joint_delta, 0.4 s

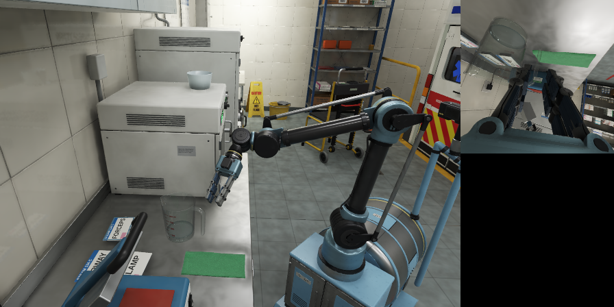R joints 53 -7 108 52 75 -82, 730 -304 140, 75 26 -60, -36 93 -5, 28. Camera 1305 378 724, -62 -66 -42, -73 68 2

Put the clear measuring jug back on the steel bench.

R506498494501506496500
